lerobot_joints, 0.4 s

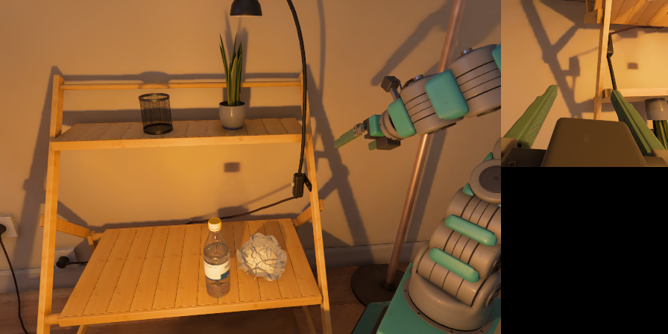R joints -72 -11 -7 33 -42 31 -70, 314 11 375, 65 -48 -59, 66 74 12, 80. Torso joints 68. Camera 78 704 632, 57 -71 -42, -78 -63 0
{"j1.pos": -72.0, "j2.pos": -11.2, "j3.pos": -6.7, "j4.pos": 32.9, "j5.pos": -41.5, "j6.pos": 31.1, "j7.pos": -70.1, "grip.pos": 100, "t1.pos": 67.9}

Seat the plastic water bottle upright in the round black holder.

{"j1.pos": -72.1, "j2.pos": -11.2, "j3.pos": -6.4, "j4.pos": 32.4, "j5.pos": -41.9, "j6.pos": 31.6, "j7.pos": -71.0, "grip.pos": 100, "t1.pos": 40.3}
